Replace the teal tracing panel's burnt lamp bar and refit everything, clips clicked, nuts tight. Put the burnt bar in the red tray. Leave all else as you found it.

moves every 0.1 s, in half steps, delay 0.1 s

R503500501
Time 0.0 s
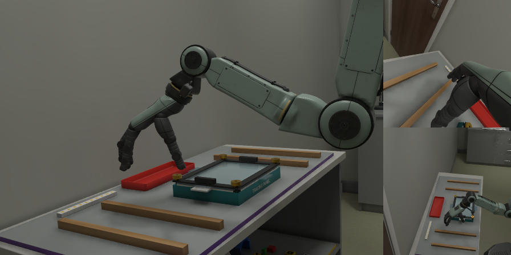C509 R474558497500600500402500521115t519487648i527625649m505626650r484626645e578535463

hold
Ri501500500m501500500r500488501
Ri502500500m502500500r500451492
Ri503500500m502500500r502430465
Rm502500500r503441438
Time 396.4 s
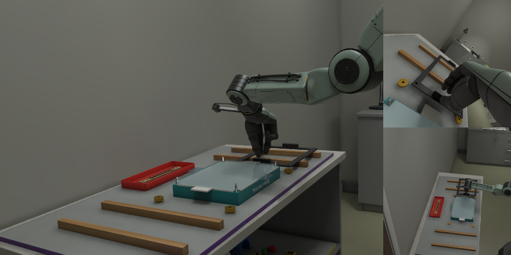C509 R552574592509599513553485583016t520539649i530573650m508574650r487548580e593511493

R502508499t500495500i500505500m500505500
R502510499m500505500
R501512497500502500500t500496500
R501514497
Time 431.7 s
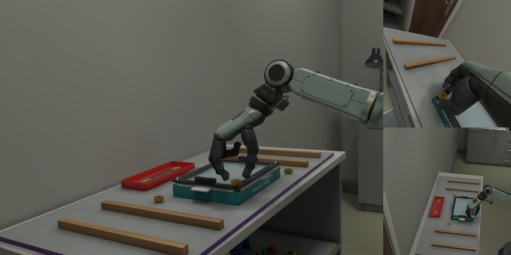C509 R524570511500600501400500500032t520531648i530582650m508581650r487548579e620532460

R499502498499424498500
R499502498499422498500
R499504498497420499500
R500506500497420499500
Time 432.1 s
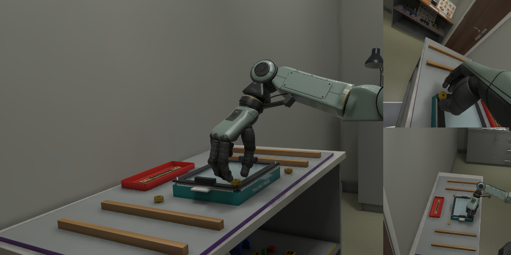C509 R524570511500600501416500445032t520531648i530582650m508581650r487548579e611528471

R502510499497420499500
R501514497499418498500
R499516498499418498500
R499512498499430496500
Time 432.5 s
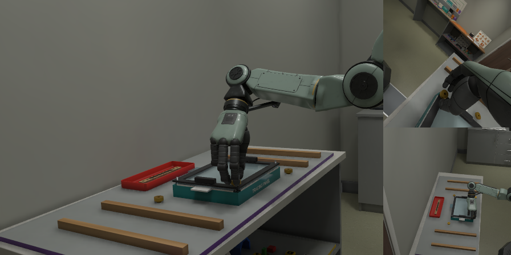C509 R524573512499600500464500407032t520531648i530582650m508581650r487548579e597519483

R499506496499462496500
R501502496
R503500497
hold
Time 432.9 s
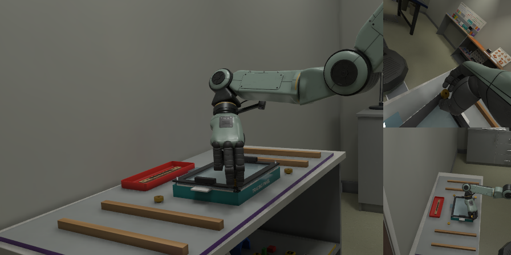C509 R524574512500600499488499401032t520531648i530582650m508581650r487548579e589512487

hold
hold
hold
R499502498
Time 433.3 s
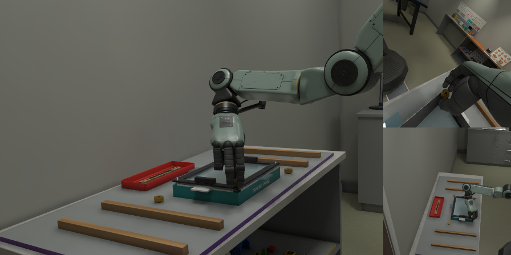C509 R524574512500600500487500401032t520531648i530582650m508581650r487548579e589512487

hold
hold
R499500496501502502500i500499500m500499500
R499502496501504502500t500504500i500495500m500495500
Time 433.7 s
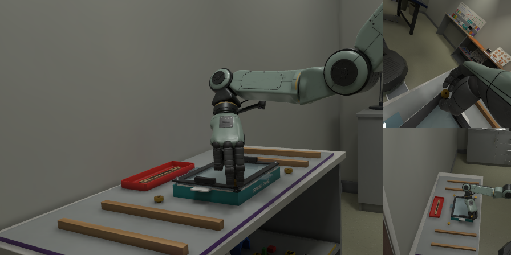C509 R524574512500600500487500401032t520531648i530582650m508581650r487548579e588511487

R501502497502504499500m500495500
R501502497502506499500t500504500i500495500m500495500
R501502497500510500500t500504500i500495500m500495500
R501502497500520500500
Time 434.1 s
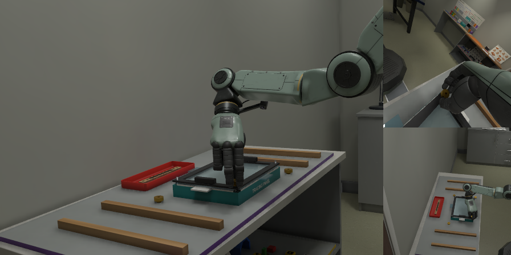C509 R524574512500600500483500401022t520535648i530576650m508576650r487548579e590513486

R499502498500544500500t500504500i500497500m500500499
R501502497500564500500t499500500m500498499
R501502497500574500500t501507498i499496498m500496498r500500499
R499502498501576502500t502513496i499492497m500492497r500500496
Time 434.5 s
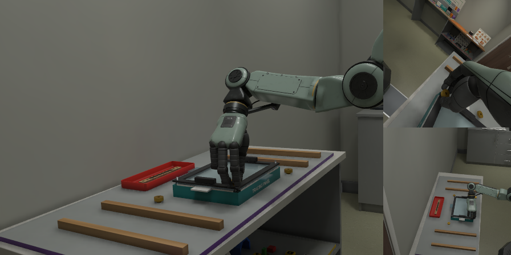C509 R524574512501600500448500414019t519536649i531574650m508574650r487548579e597519483

R499502498501576502500t502517495i499491497m500491497
R499500498500576500500r500500496
R499500496500576500500r500500497
R499502496503576501500t502516495r500500497
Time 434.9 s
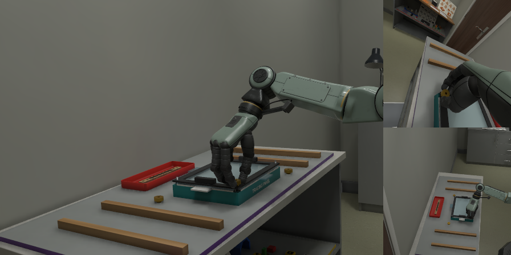C509 R524574511501600499409501458015t520538648i531572650m508572650r487548575e610528472

R499500496503574501500r500501497
R499500496501570502500
R499502496500566500500r500501497
R499500496502562499500
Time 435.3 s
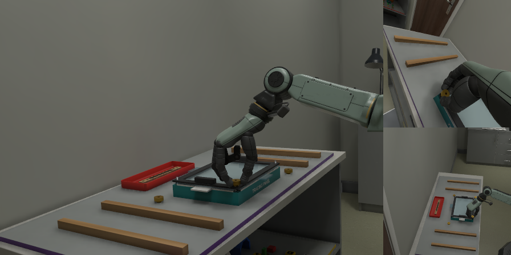C509 R524574511500600499401500512015t520538648i531572650m508572650r487549571e620532461

R497500497502560499500m499492497r500501497
R497500497502560499500
R497500497502560499500
R497502497500558500500r500501499
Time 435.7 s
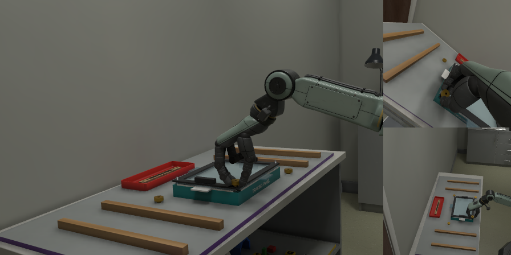C509 R524574511500600500417500555015t520538648i531572650m507572650r487550568e624534455

R497502497500560500500
R497500497501562497500
R497500497501564497500
R495502497499566498500
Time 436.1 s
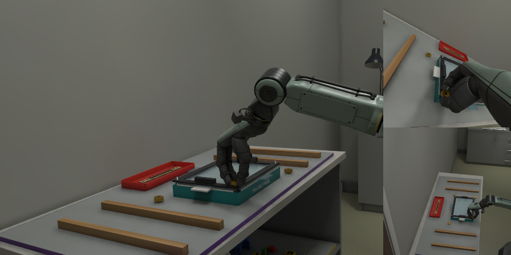C509 R524574511500600500450500587015t519538648i531572650m507572650r487551567e622533453

R495500497499570498500
R497500499499574498500
R496502499499576498500
R496502499499576496500
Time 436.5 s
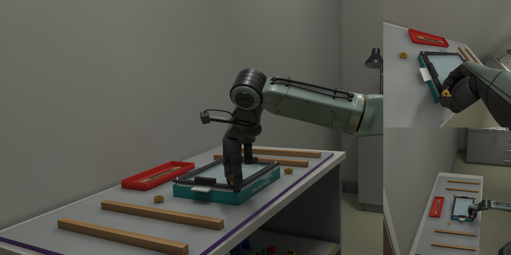C509 R524574511499600500503500600015t519538648i531571649m507572650r487551567e611531454

R496500499499576496500
R496500499499574496500t504517495
R497500499499548498500
R497500499499518498500
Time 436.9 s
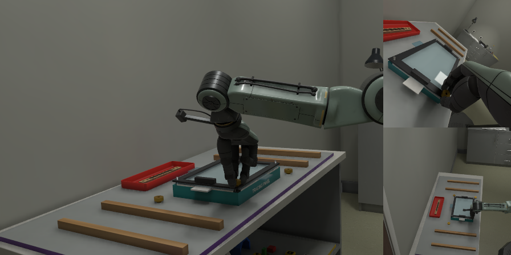C509 R524574511499600500554500584015t518538648i531571649m507572650r487551567e595524458

hold
hold
R499502498500500500500
hold
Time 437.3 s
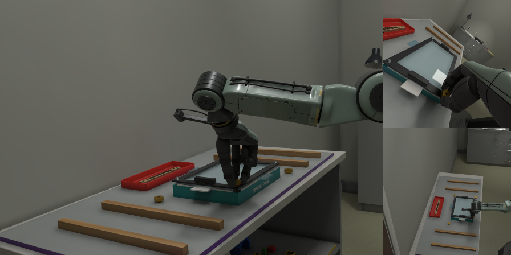C509 R524574511499600501557500582015t519538648i531571649m507572650r487551567e592523458

hold
hold
R499502498500500500500
hold
hold
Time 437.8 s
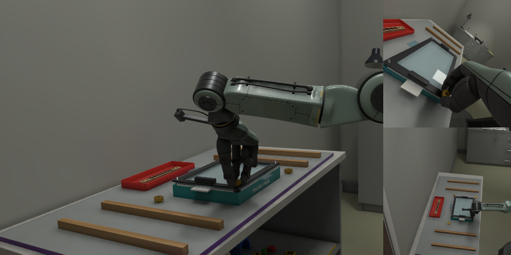C509 R524575511498600502557500582015t519538648i531571649m507572650r487551567e593523458

hold
R497500499497498497500t504513496i498495498m500494497
R496500499t501504499i499498499m500498499
R496500499497496497500t500499500i501500500m500501500
R497498499497492499500i501500500
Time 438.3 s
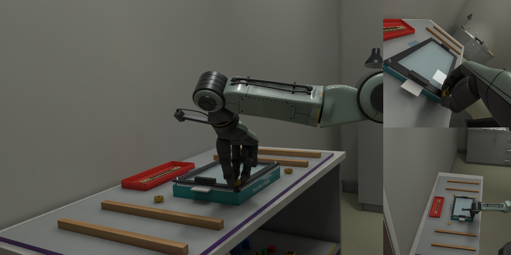C509 R524574511499600501557500582015t519538648i531572649m507572650r487551567e592523458

R497498499499480498500t500499500i500501500m500501500
R499496498499464498500
R499492496500444500500t500497500i500503500m500502500
R501490496500428500500t500493500i500507500m500507499r500499504
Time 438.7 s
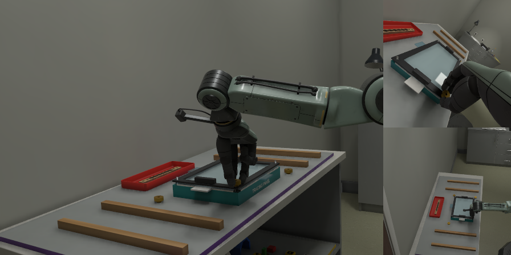C509 R523574511500600500543500590019t519536648i531573649m507575651r487551567e596525457

R503490495500422500500t500495500i500507500m501508499r500497507
R503490497500422500500t501498500m501505499r500498509
R501494497500424500500m501501500r500499507
R501500497501428502500i500501500r500500505
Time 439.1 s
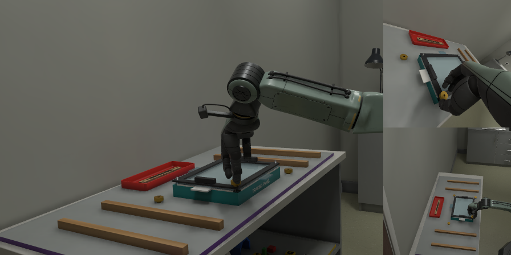C509 R523571511501600500487500599032t519530648i531580649m508583649r487549574e611531454

R501502497501432502500
R501504497498434501500m500499500r500500502
R501504497498436501500
R501504497498438501500
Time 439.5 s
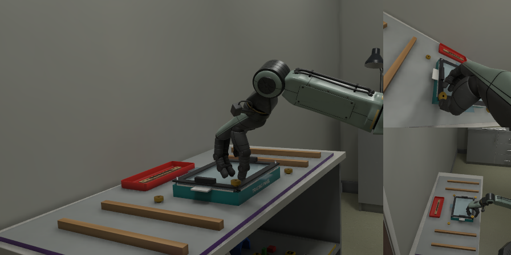C509 R524570511501600500439500579031t520531648i531581649m508582650r487549579e621533454

R501504497500440500500
R501504497500440500500
R501502497498438501500
R502502499498438501500
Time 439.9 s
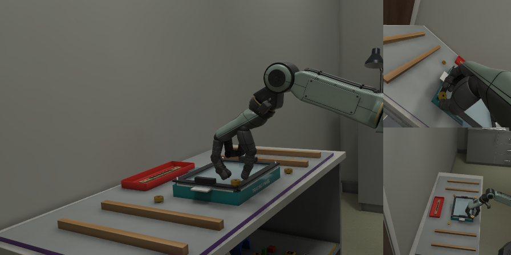C509 R524570511501600501409500542031t520531648i531581649m508581650r487549580e623533456

R500502500498436501500
R500504500498432501500
R500502500497428499500
R499502498497424499500
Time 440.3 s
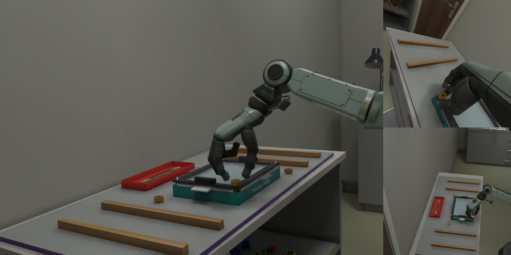C509 R524570511500600501400500494031t520531648i531581649m508581650r487549580e619532463

R499502498497422499500
R499504498497420499500
R500504500499418498500
R502510499499418498500
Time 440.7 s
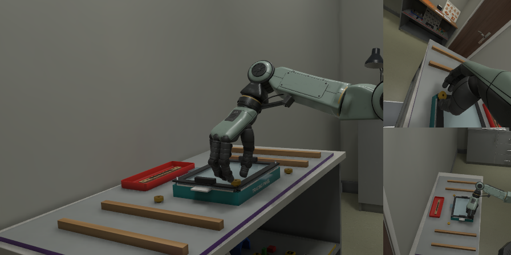C509 R524571511499600501421500439031t520531648i531581649m508581650r487549580e608526475

R501514497499418496500
R499516498499418496500
R499512498499432498500
R501506496499464498500
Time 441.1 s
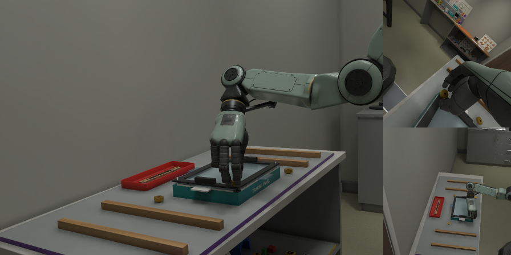C509 R524574512499600501472500404031t520531648i531581649m508581650r487549580e593515485

R501502496499490498500
hold
hold
hold
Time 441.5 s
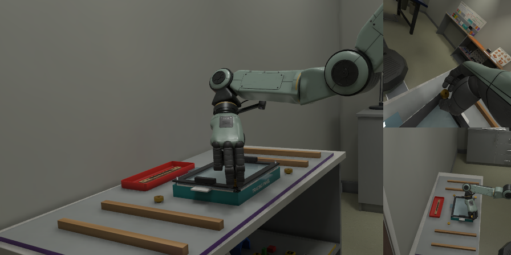C509 R524574512500600500488500401031t520531648i531581649m508581650r487549580e589512487

R499502498500502500500
R501502497500504500500t500504500i499497500m500496500
R501502497500504500500t500507500i499494500
R501502497500506500500t500504500i500497500m500496500
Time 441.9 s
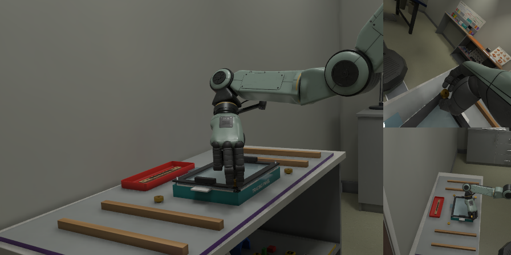C509 R524574512500600500486500401030t520532648i531580649m508580650r487549580e589512487

R499502498500510500500t500503500i500497500m500496500
R499502498500520500500t500503500i500497500m500496500
R501500496502544499500m500496500
R501500496502564499500t500501500i500501500m500499500
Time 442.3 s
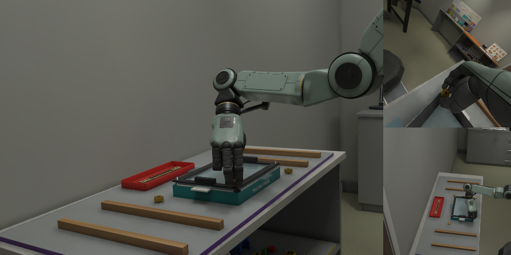C509 R524575512500600500477500403020t520536649i531576650m508575650r487549580e591514486

R501502497500574500500t501508497i499498499m500497498r500500498
R501502497501576502500t502515495i499495498m500494497r500500496
R501502496501576502500t502516495i499492498m500493497
R501502496500578500500i499492498r500500496
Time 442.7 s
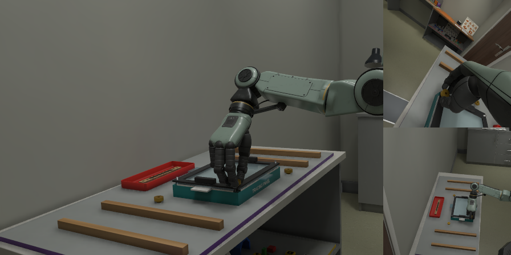C509 R524574512501600500431501428017t519538648i530575649m508573649r487549578e604523478

R499502496500578500500r500500497
R498502494503576501500t503515496r500500497
R498500494503572501500r500501497
R499502496503568501500
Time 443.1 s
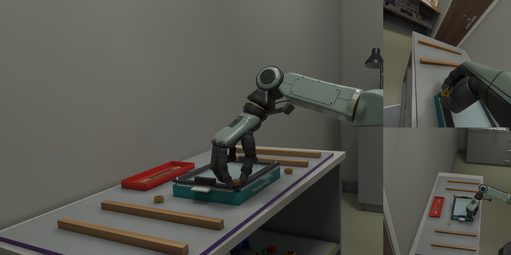C509 R524574511501600499402501479016t519538648i531574649m508573649r487549573e616531466

R499502496503564501500r500501497
R496502495502562499500
R496502495500560500500r500501497
R497500497500560500500
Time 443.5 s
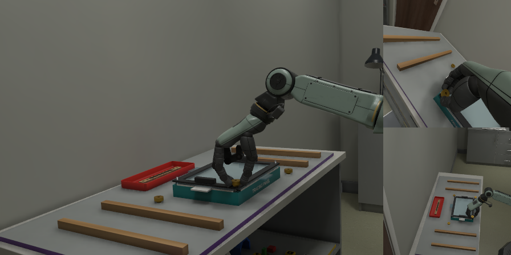C509 R524574511501600500404501528016t519538648i531574649m508573649r487550570e623533457

R497502497502560499500
R496502495504558499500
R494500495502560499500
R495502497502562499500
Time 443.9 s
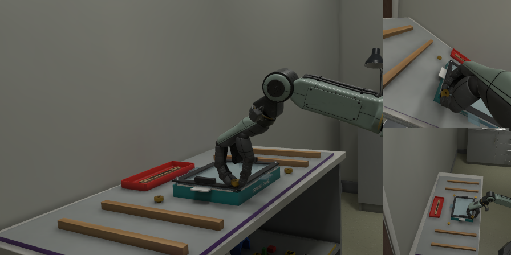C509 R524574511500600499426500568016t519539648i531574649m508573649r487551568e624534454

R495502497502564499500
R495502497501566497500
R495502497499570498500
R495502497499574498500
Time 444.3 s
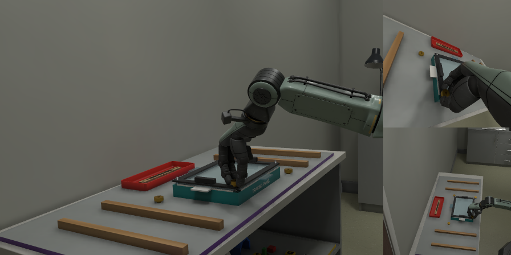C509 R524574511500600500467500594016t519539648i531574649m508573649r487551568e618533453

R496500499501576497500
R494502500501576497500
R494502500501576497500t504516495r500501499
R496500499499574498500
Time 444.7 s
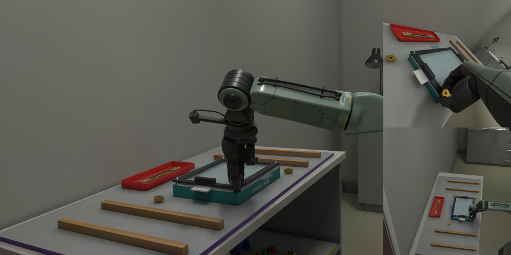C509 R524575511499600500523500597016t518539648i531574649m508573649r487551568e603528456

R496500501499550498500
R496500501499520498500
hold
hold
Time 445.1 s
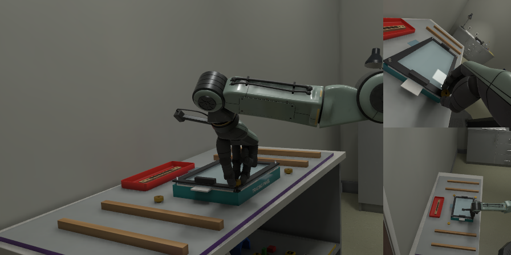C509 R524575511500600500557500582016t519539648i531574649m508573649r487552567e592523458

R499502498500500500500
hold
hold
hold
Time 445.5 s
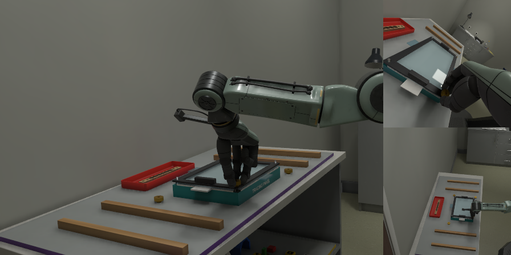C509 R524575511499600500557500582016t520539648i531574649m508573649r487552567e593523458

R499502498
hold
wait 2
R498500501t503512497i499494498m499495499
R496500501499498498500t501505499i500498499m500498499
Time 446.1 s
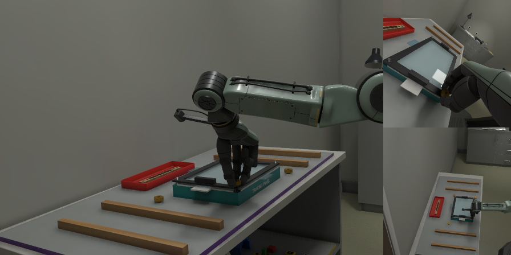C509 R524575511499600500557500582016t520539648i531574649m508573649r487552567e592523458

R496500501499494498500t500499500i500501500m501500500
R496500501500492500500m501501500
R498498501501482502500i500501500m500501500
R497496499500466500500t500500499i500501500m500501499
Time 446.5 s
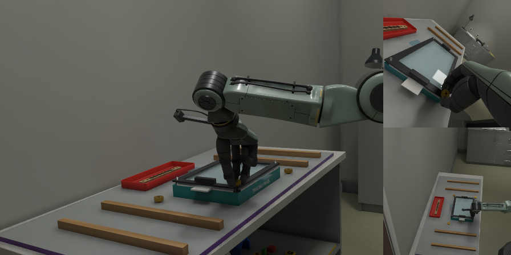C509 R524574511500600500554500584019t519537648i531575649m509574650r487552567e593523458

R497492497500444500500t500498499i500503500m500502499
R499490496501426502500t500495500i500505500m500505499r500499503
R503488497501420502500m500506500r500498506
R503488497501422502500m500504501r500499507
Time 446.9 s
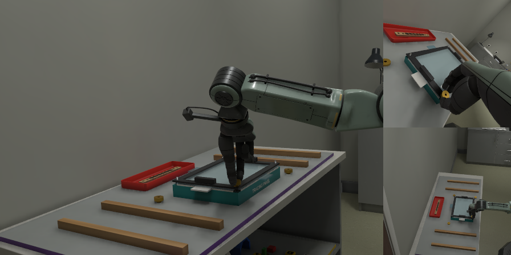C509 R523572511500600499517501599024t519535648i531578649m508577649r487551568e603528456

R501492497501424502500r500499507
R501500497500428500500r500499506
R501502497501432502500r500498505
R501502497501434502500r500499503
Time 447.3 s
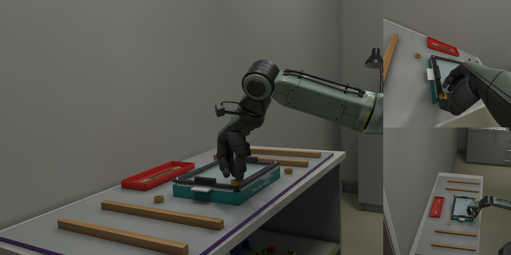C509 R524570511501600499460501592031t519531648i531581649m508582650r487549577e617532454

R501502497501436502500
R501502497501438502500
R501504497498440501500
R499504498498440501500
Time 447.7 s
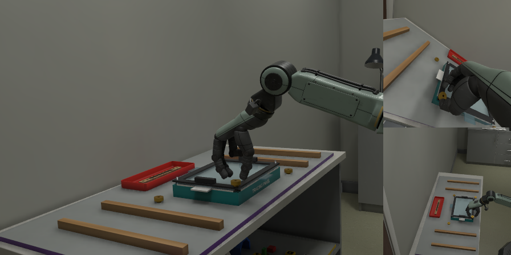C509 R524570511500600501422500562031t519531648i531581649m508582650r487548580e623534454

R500502500498438501500
R502502499498438501500
R501502497498436501500
R499502498500432500500
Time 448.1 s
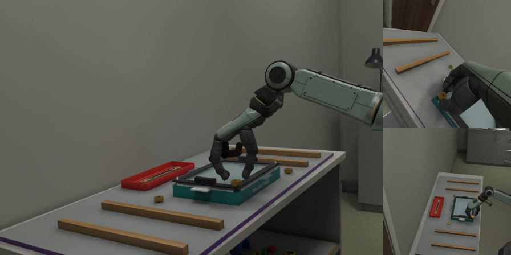C509 R524570511500600500402500520031t519531648i531581649m508582650r487548580e622533459

R500502500500428500500
R500502500497424499500
R500502500497422499500
R500502500497420499500
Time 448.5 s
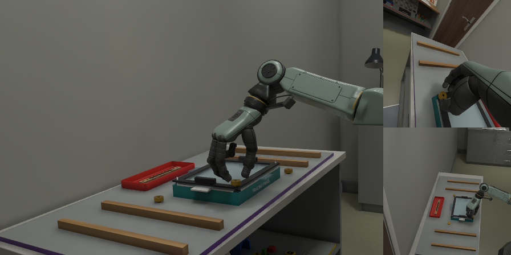C509 R524571511500600501406500466031t519531648i531581649m508582650r487548580e614529468

R499506498497418499500
R499510498499418498500
R499514498499418498500
R499516498499420498500
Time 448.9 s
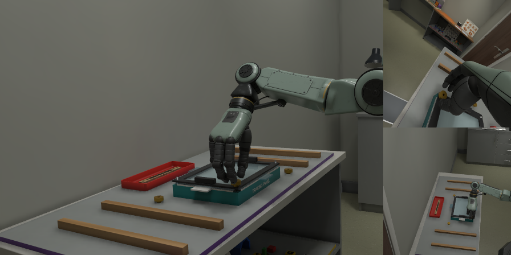C509 R524572512499600501444500417031t519531648i531581649m508582650r487548580e601521480

R501514497499432498500
R501506497499464498500
R501500496499490498500
R501500497
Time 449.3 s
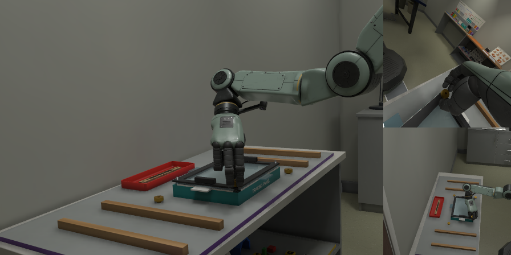C509 R524574512499600500487500401031t519531648i531581649m508582650r487548580e589512487

hold
hold
Rt500501500i500499500m500497500
R501502497502504499500t500505500i500496500m500495500
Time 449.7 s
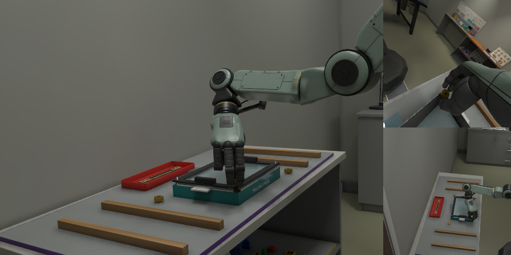C509 R524574512500600499487499401031t519531648i531581649m508582650r487548580e589512487

Rt500508500i500492500m500495500
R501502497500506500500t500503500i500497500m500495500
R499502498500512500500t500502500i500497500m500495500
R499502498500520500500i499500500m500499500
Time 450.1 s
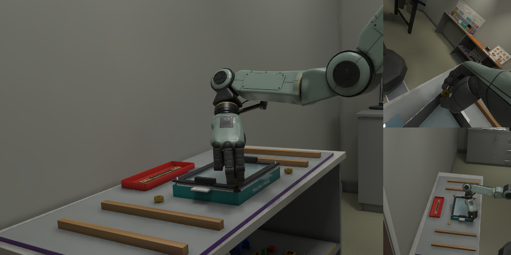C509 R524574512500600500484500401020t519536648i531575650m508576650r487548580e590512487

R499502498500542500500t501508498i499496499m499497498r500500497
R499502498500564500500t502514496i499494498m499494497r500500496
R501502497500574500500
R501502496501576502500t502513496i499493498m500495498r500500497
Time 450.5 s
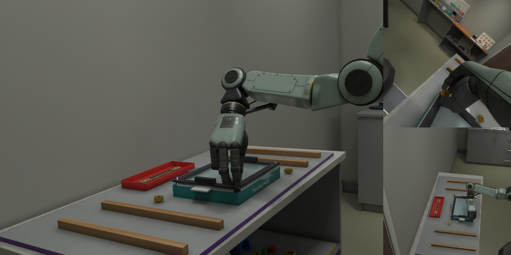C509 R524575512501600500454500411017t519538648i531575649m508574649r487548577e597518483

R500502494501576502500t502514496m500495498r500500497
R500500494503578501500t502515496i499492498m500494498r500500497
R499500496502576499500r500501497
R499502496500574500500t503516496r500501497
